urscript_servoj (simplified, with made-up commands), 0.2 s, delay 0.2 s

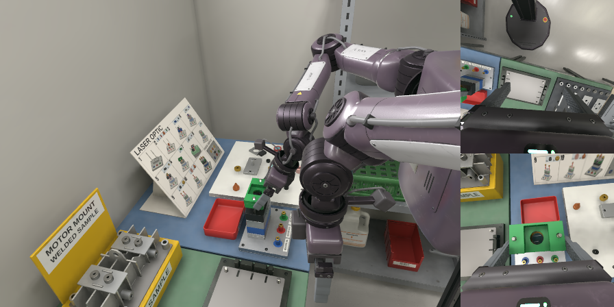R joints 88 60 -108 129 -67 -42 -17, 439 -226 150, 49 -9 -87, -17 -99 0, 104. L joints 151 34 -129 139 -54 32 -172, 323 131 303, 0 0 -100, 0 100 0, 110. Torso joints 828. Base. Camera 387 491 782, 15 -82 -56, -99 -12 -9
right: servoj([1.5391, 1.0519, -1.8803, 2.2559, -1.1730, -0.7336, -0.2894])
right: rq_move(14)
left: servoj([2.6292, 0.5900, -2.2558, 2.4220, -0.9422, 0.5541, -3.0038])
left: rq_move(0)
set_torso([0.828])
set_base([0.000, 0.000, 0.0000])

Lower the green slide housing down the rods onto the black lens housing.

right: servoj([1.4785, 1.0519, -1.9101, 2.2180, -1.0661, -0.7910, -0.3697])
right: rq_move(38)
left: servoj([2.6292, 0.5902, -2.2555, 2.4236, -0.9419, 0.5531, -3.0026])
set_base([0.000, 0.000, 0.0001])
